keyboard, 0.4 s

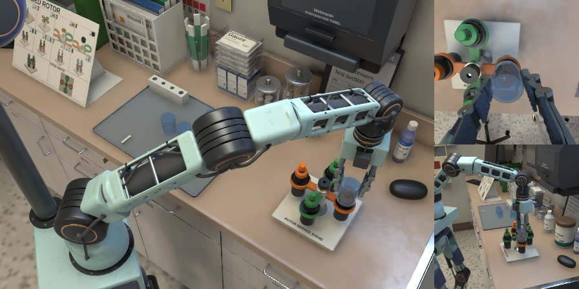R 306 899 646, -1 100 -1, 95 1 -33, 47. Base. Camera 1077, -2 75 66, 100 3 0

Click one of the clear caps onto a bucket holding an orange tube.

> d1 f16 x9
